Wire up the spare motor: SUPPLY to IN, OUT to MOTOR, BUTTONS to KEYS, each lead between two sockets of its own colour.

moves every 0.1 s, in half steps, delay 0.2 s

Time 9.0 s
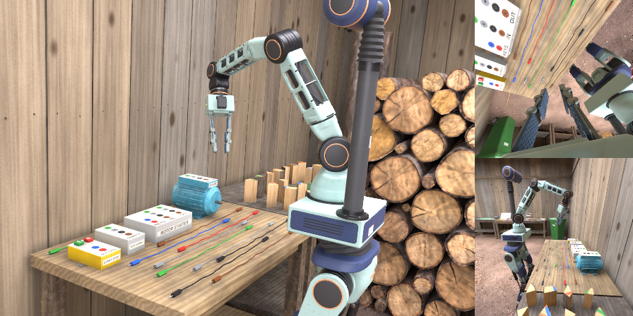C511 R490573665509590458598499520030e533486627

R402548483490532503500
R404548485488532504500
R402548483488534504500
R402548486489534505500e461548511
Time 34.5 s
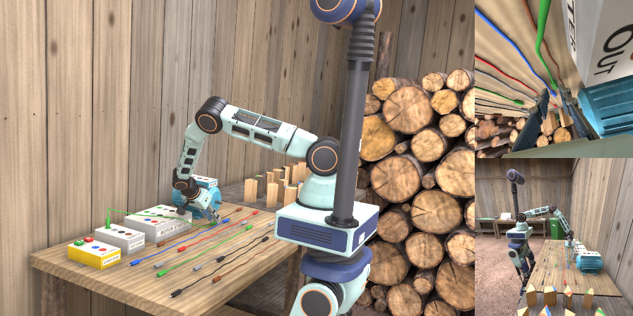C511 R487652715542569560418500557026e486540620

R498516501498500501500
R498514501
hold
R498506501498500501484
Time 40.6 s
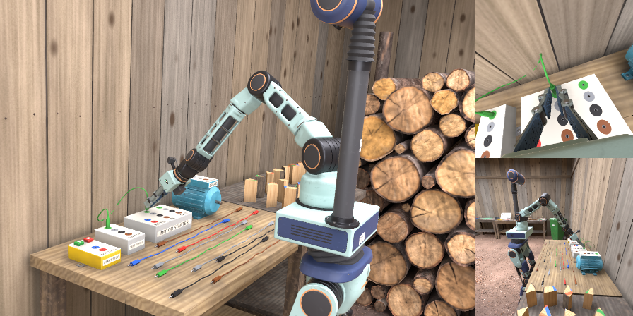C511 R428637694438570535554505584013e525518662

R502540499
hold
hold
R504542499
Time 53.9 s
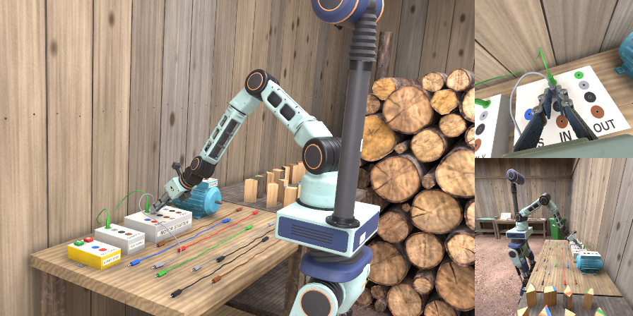C511 R434639690439568539553500585013e523517659

R503496500
hold
hold
R503496498499498498508
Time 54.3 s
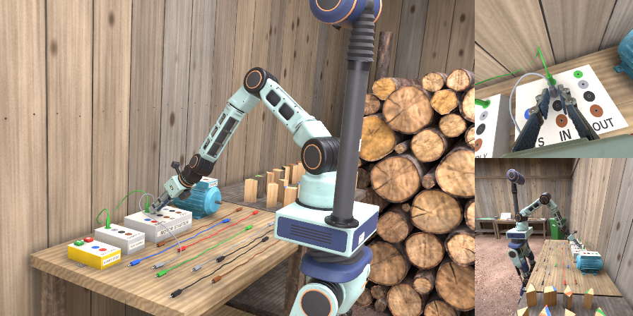C511 R435639690441571538554500584023e522515657

R518480487498496497500
R534464476498494494500
R535464470493486487500
R528474470489478478500
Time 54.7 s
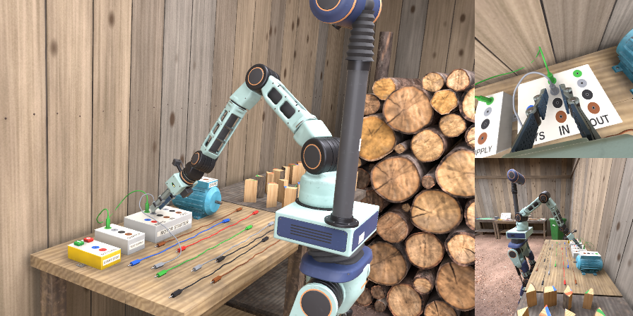C511 R437636688441572536553500585031e524512656

R520484473489474474500
R515486470490470475500
R512490469491468477500
R511494470494468477500
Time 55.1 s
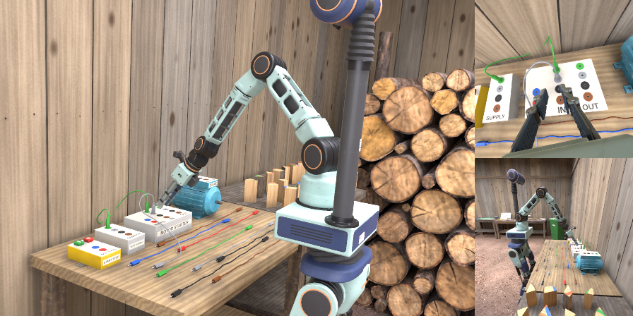C511 R443631682449583522538499593031e527502649

R510498469495470476500
R508498467495470476500
R508500463496472473500
R508504463499476471500
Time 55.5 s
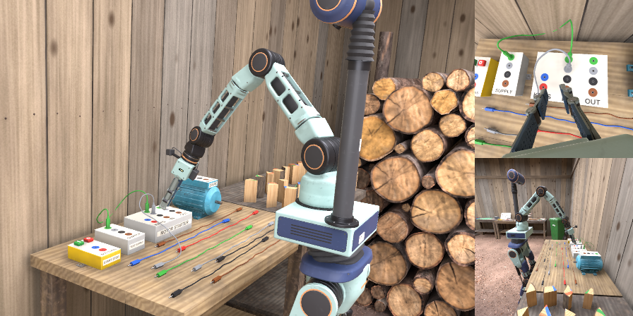C511 R446629675461592507515499599031e525499644

R505506455500482468500
R508504453500492466500
R507504455500506466500
R505504459501520470500
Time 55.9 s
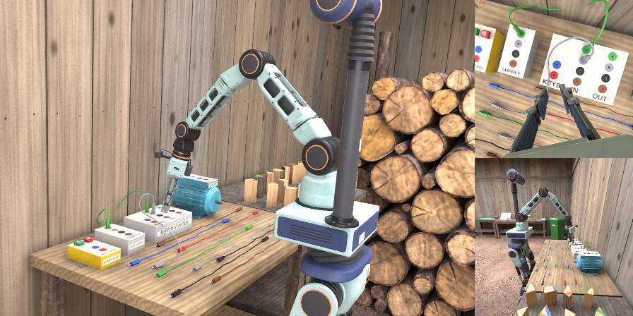C511 R447630668478598500499499600031e517500636

R504504468498528477500
R506502474496532481500
R504504478496536483500e470522475
R502504479497536485500
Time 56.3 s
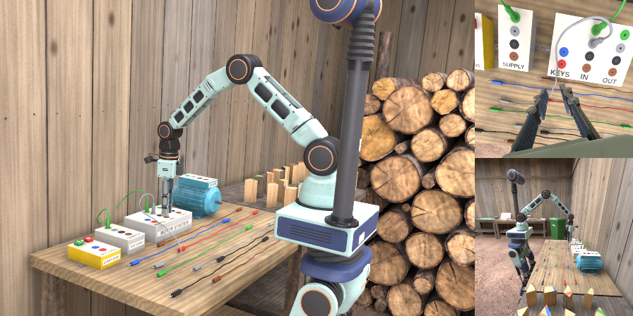C511 R449630659502600501514499599031e507503626

R502502479495534486500
R505502479494536485500
R505502479492536486500
R502502479492534489500
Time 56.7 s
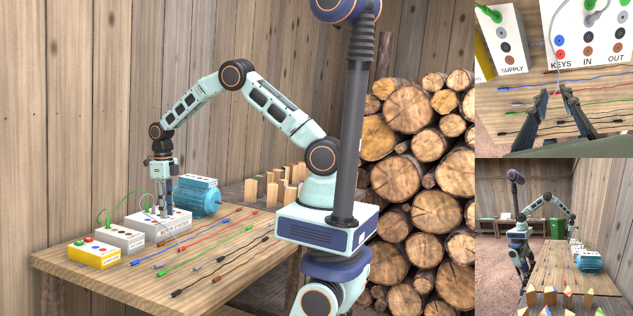C511 R449630654513599495540499592031e502508622

R503502480492534489500
R503502480489536488500
R502502479489536488500
R503500480490536490500
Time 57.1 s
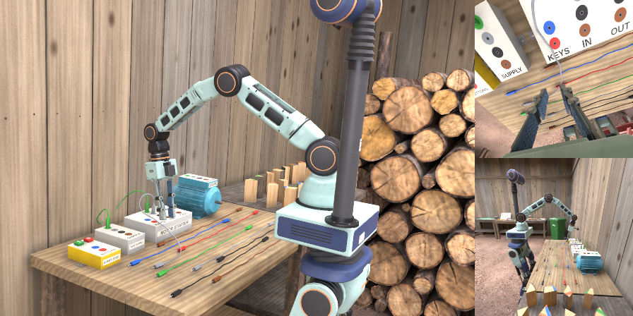C511 R450631649520597486563499578031e499512622

R502500479489534491500
R502500479486534490500
R503502476483534490500
R503502473481534491500
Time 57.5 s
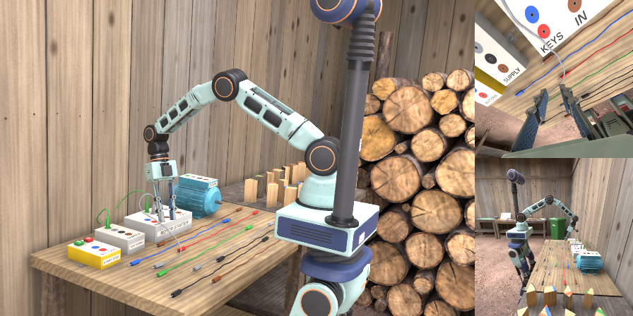C511 R451631645521594472582499558031e497516624

R502502472480532492500
R502502469480530492500
R504502468478530494500
R503500466475530493500
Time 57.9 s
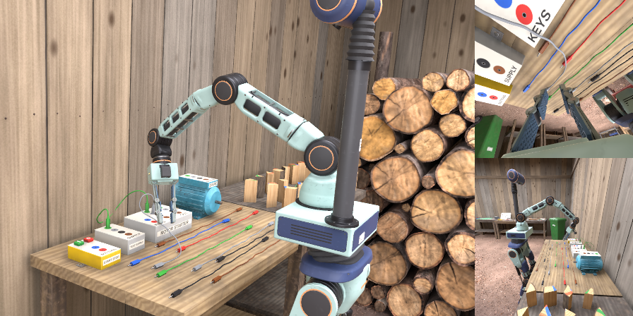C511 R451631639518587454593499536031e497519629

R503500466475528496500
R503502466475528496500
R503502463476530497500
R503502463480532500500
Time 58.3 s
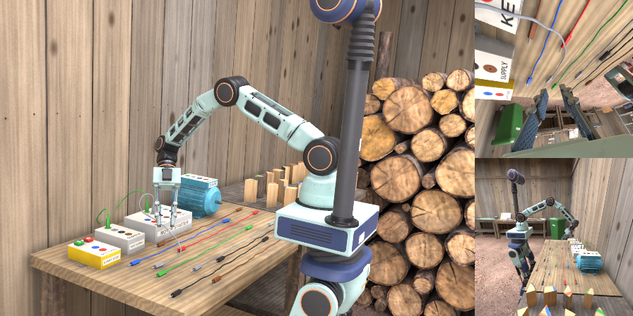C511 R452632631510577437599499514031e499521635

R504504460487536502500
R503506459494538502500
R503512459497538500500
R501518460500538500500
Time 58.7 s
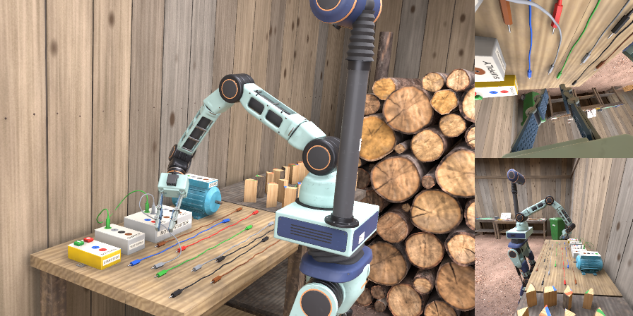C511 R453633622492568427599500488031e503519639

R500526466500538500500e513478493
R501530474500538500500
R500536483500534500500
R502540489500532500500
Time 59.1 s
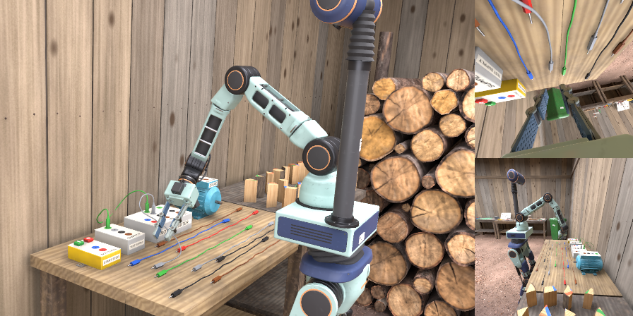C511 R453637614471568432592499460031e507512638

R500544493500524500500
R499546498500516500500
R500542500500508500500
R500530500
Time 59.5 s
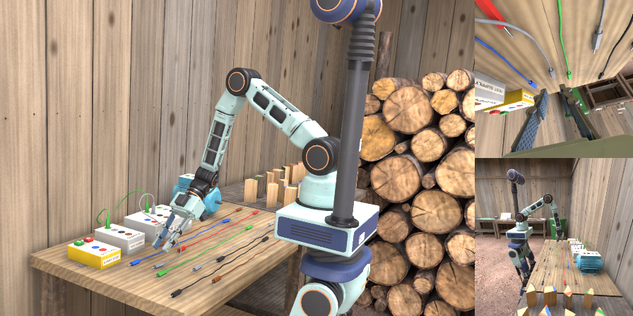C511 R453646612458568440582500442031e508514641

R500514500
hold
R500500500
hold
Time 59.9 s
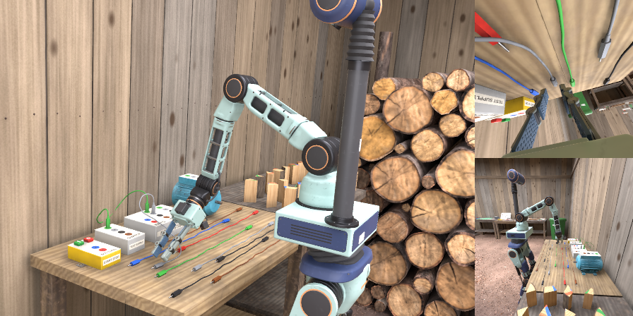C511 R453652612457568441580500440031e506519644

hold
R503510498503498498492
R507520495505496497500
R505524497505498497500
R502524499
R500514500
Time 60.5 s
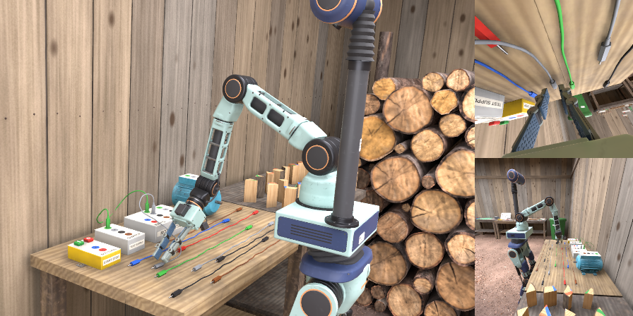C511 R454654611458570441581499442023e505520644

R500506500
hold
R500500500500498500484
hold
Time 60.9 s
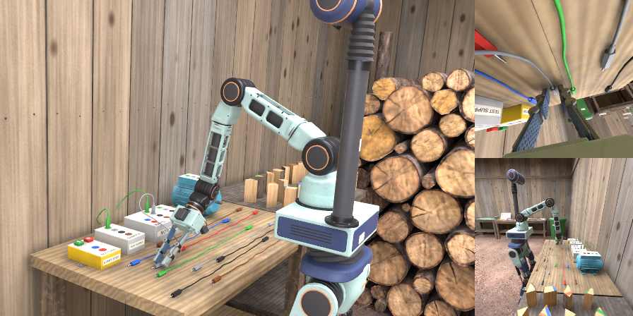C511 R454657611459571442581499442023e504522644

hold
hold
R500500500
hold
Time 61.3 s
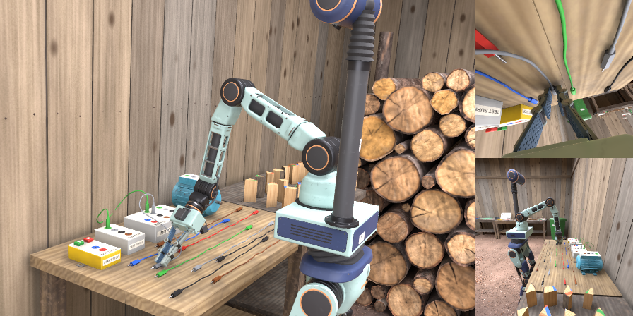C511 R454657611460571442582499442014e504522644

R500496500
R500470500503498498500
R500446500505494497500
R502444499513486493500
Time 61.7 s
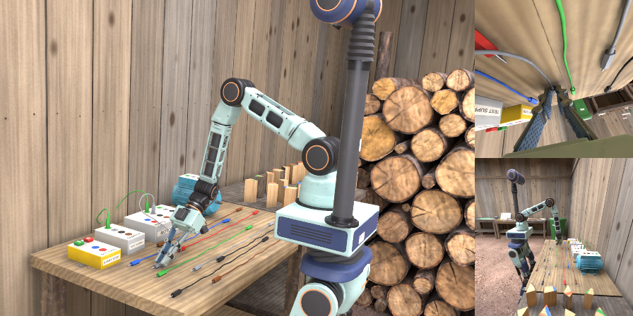C511 R454657611459571442582500442013e504522644

R498456501517476490500
R495464503521472488500
R495470506522470489500
R493474507520470490500
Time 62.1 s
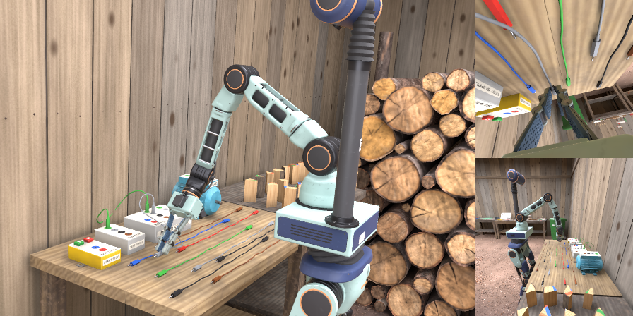C511 R454646611468577445587500451013e506511634

R490474510521470492500
R485476510523470494500
R485476513521470495500
R483480514522470496500
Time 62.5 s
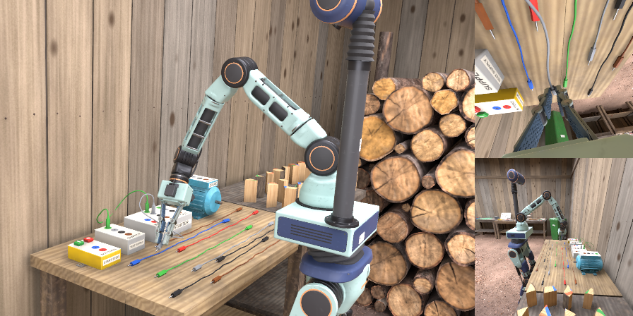C511 R452639614486587452596500472013e504505621

R483482517523470498500
R482484516522470499500
R480484517522470499500
R480488520523470501500
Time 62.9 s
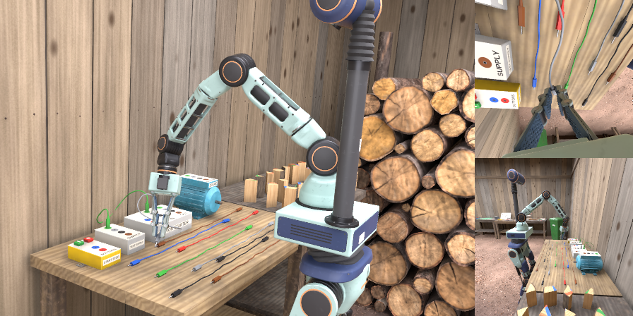C511 R449635617498594466600500494013e502504612

R478490518522472504500
R477490519521472505500
R477490519522470506500
R476490522522470506500
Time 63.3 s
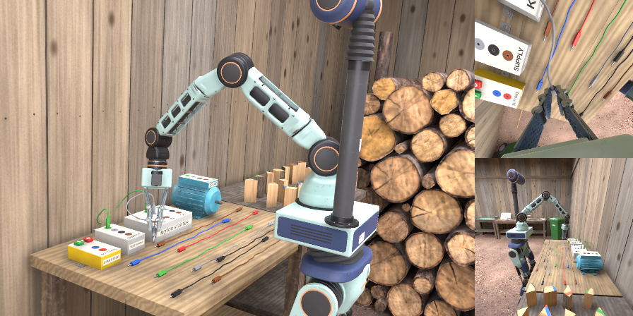C511 R444632621503598482599500517013e501504605

R476490522523470508500
R477492519521470509500
R477492519520472510500
R476490522518472512500
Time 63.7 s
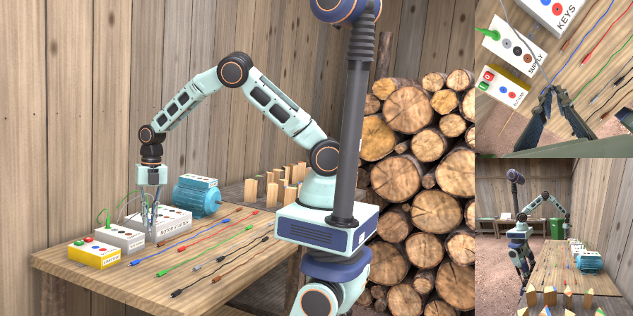C511 R439629626501600499592500539013e501504599

R476490522518470512500
R477490519519470513500
R475492520518472514500
R475492520516472516500
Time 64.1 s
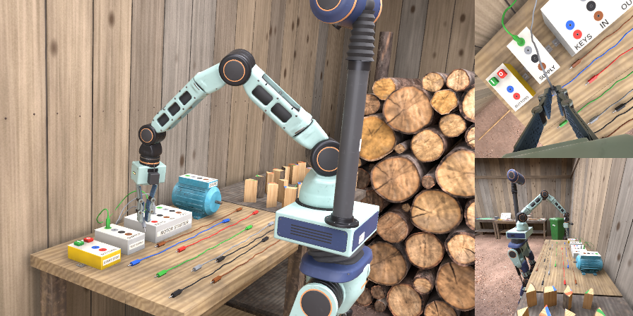C511 R433627630491599512581500559013e502502596

R475494520516470516500
R474494519516470518500
R472494520514472520500
R474496521511472519500
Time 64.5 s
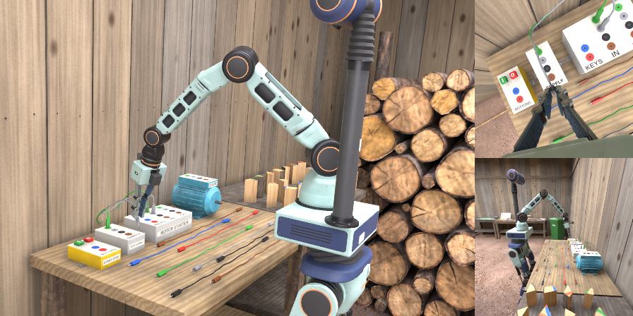C511 R428626635477595520565500576013e504500595

R471498521511472519500
R466502524512476523500
R463508524514482527500
R462512522513490528500
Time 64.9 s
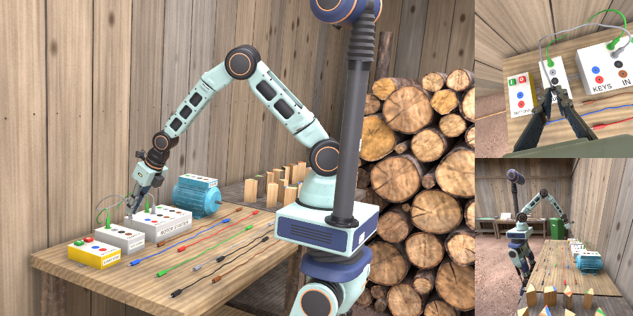C511 R422625639459588522547500588013e506498601

R464516521511496526500
R468524520510500520500
R473530517505500514500
R483530510
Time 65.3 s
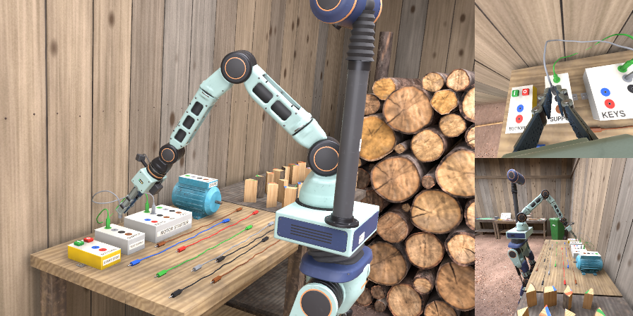C511 R413627644440576525539500592013e502503606

R493524505
hold
R502504499
hold
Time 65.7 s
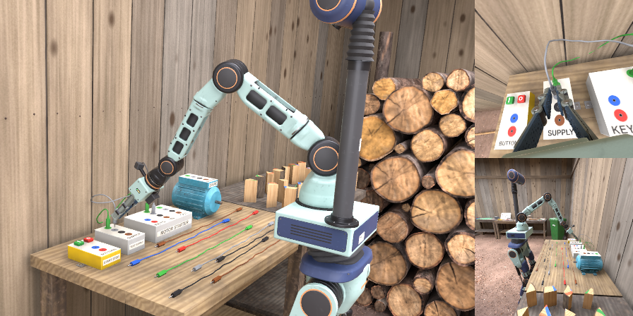C511 R409634646436572527539500592013e497509607

R500500500
hold
hold
R500500500501500502500
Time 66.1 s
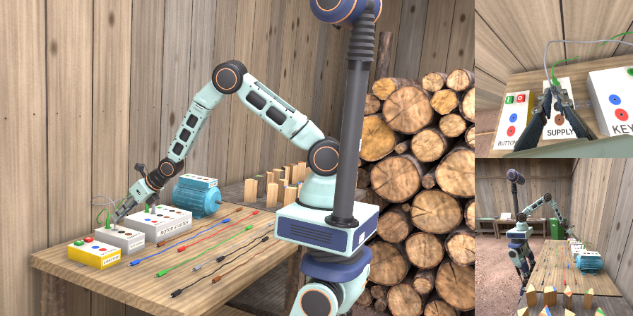C511 R410634646436572527539500592013e497509607

hold
hold
hold
R500504503
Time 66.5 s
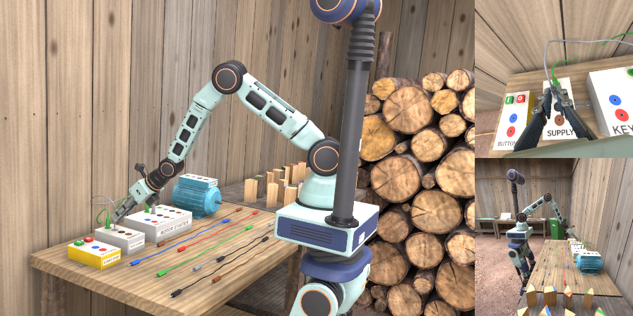C511 R410634646435571527539500592013e497510607

R499508506500502500500
R500516503
R500522500
R500528500
